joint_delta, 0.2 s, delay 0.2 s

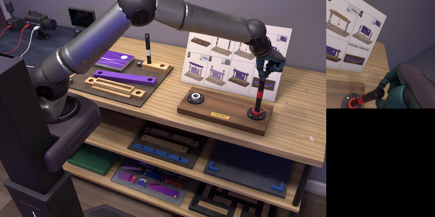R joints 64 53 14 59 9 36 -35, 499 -550 210, 0 0 -100, 87 -49 0, 3, tips 9 35 123, 17 61 125, 6 45 69, -10 42 62, -21 40 56. Torso joints 756. Base. Camera -498 -654 847, 69 35 -63, 42 -91 -4

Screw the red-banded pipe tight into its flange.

R498496499505500499503505t508493501i498506500m500500500l500500500 B500500500
